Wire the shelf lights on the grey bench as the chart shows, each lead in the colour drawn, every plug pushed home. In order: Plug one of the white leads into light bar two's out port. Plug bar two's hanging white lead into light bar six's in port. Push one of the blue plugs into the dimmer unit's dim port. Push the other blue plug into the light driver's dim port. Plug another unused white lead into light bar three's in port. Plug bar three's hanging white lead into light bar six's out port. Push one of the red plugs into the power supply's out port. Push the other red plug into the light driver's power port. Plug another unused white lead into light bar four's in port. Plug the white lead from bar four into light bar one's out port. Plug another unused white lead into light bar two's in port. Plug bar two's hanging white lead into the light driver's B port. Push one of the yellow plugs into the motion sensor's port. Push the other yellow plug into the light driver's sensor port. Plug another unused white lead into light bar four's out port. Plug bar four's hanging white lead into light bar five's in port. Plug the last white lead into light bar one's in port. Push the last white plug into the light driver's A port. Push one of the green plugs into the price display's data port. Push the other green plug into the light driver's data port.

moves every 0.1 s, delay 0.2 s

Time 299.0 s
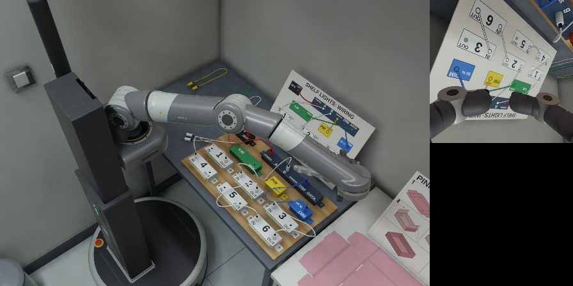C550 R599781466505564577400498508020t500477658i530624658m500520660r470624658e512717462

R500479500r500502498e500479500
R500478500e500478500
R500478500e500478500
R500479500e500478500
R500483500e501480500
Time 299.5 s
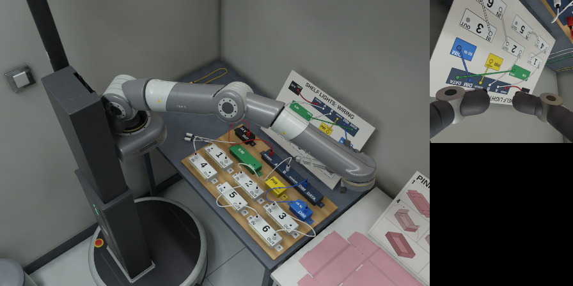C550 R599768466505564577400498508022t500476658i530623658m500521660r470623659e512705462

R500489500e501486501
R500495501e500493501
hold
hold
hold
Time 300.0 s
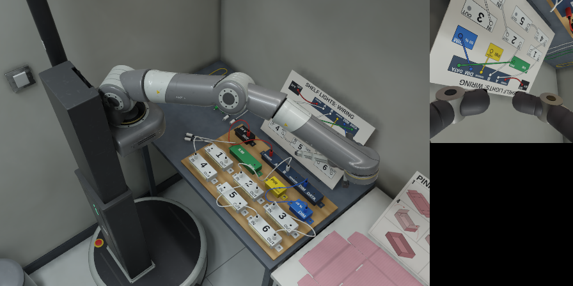C550 R599764466505564577400498508022t500476658i530623658m500521660r470623659e512699463

hold
R499504495500504501500
R498508490501508503500
R498512486502512504500
R498515482502515504500
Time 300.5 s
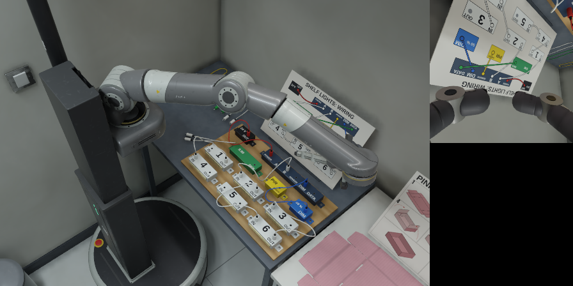C550 R599765464508564577401496514022t500476658i530623658m500521660r470623659e512697463

R497517480502517505500
R497518479503517505500
R497519479505517505500
R497519479505517505500
R497518479506517505500
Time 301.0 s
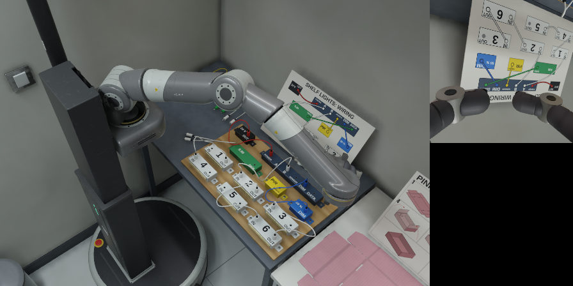C550 R597775453526560576411484543022t500476658i530623658m500521660r470623659e511695461

R496518479507517505500
R497519479508516505500
R497519479508516504500
R497519479509515504500
R497519479510515504500
